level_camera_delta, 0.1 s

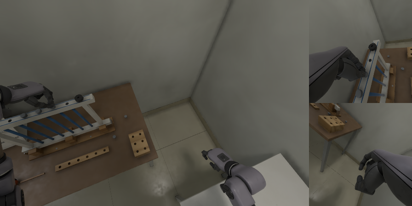R 276 748 92, 0 100 0, -45 0 89, 7, tips 16 31 108, 22 62 110, 5 44 74, -11 40 66, -27 38 59. L -427 479 273, 1 100 0, -41 0 -91, 0, tips 15 -40 125, 21 -52 126, 5 -53 126, -11 -40 66, -27 -37 59. Base. Head -6 60. Camera 854, 0 87 50, 100 0 0

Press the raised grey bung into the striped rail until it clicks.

R500500500t500500500i499499500m500500499r500500500l500500500 L499504499t502482493i499509496m500508495r500500497l500500498
